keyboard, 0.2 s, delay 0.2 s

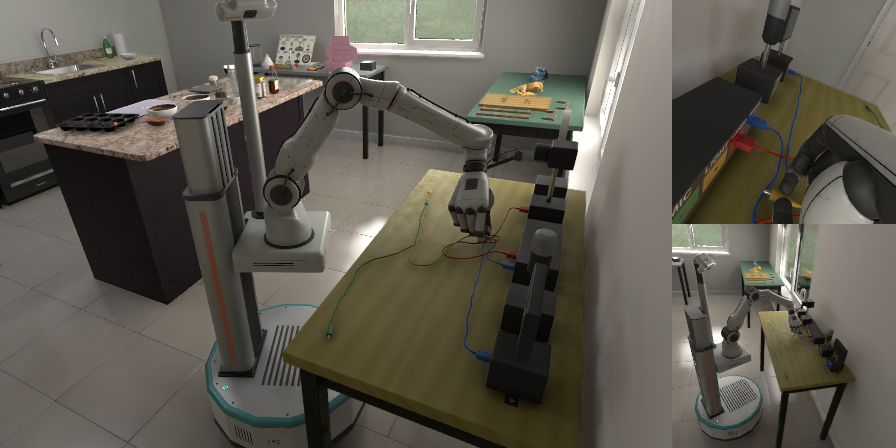R 396 655 1044, 20 96 -18, -49 -6 -87, 0, tips 24 52 154, 26 77 156, 9 64 89, -14 61 80, -31 60 72. Base. Camera 681, -2 49 87, 100 4 0

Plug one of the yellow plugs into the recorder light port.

> d23 f1 s11 i2
